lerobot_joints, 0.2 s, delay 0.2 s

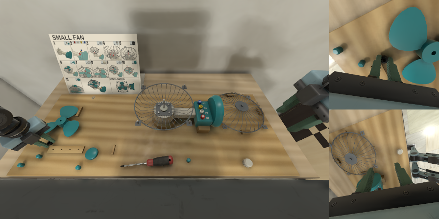R joints 115 78 -67 130 -79 103 -33, 374 -349 228, 1 1 -100, -100 7 -1, 52. L joints 99 90 -90 113 82 -71 -101, 375 491 27, -1 0 -100, 81 -58 0, 16. Torso joints 363. Base. Head 0 55. Camera 202 0 513, 58 0 -82, 0 -100 0
{"right_j1.pos": 115.0, "right_j2.pos": 77.6, "right_j3.pos": -67.4, "right_j4.pos": 129.7, "right_j5.pos": -79.5, "right_j6.pos": 103.4, "right_j7.pos": -33.0, "right_grip.pos": 48, "left_j1.pos": 98.6, "left_j2.pos": 89.7, "left_j3.pos": -89.6, "left_j4.pos": 112.7, "left_j5.pos": 81.6, "left_j6.pos": -70.8, "left_j7.pos": -101.1, "left_grip.pos": 15, "t1.pos": 362.6, "forward.pos": 0.0, "left.pos": 0.0, "turn_left.pos": 0.0, "pan.pos": 0.1, "tilt.pos": 54.7}

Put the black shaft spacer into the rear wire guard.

{"right_j1.pos": 115.0, "right_j2.pos": 77.6, "right_j3.pos": -67.4, "right_j4.pos": 129.6, "right_j5.pos": -79.5, "right_j6.pos": 103.4, "right_j7.pos": -33.1, "right_grip.pos": 48, "left_j1.pos": 101.2, "left_j2.pos": 87.4, "left_j3.pos": -84.8, "left_j4.pos": 118.1, "left_j5.pos": 83.0, "left_j6.pos": -78.5, "left_j7.pos": -94.2, "left_grip.pos": 0, "t1.pos": 362.7, "forward.pos": 0.0, "left.pos": 0.0, "turn_left.pos": 0.0, "pan.pos": 0.1, "tilt.pos": 54.7}
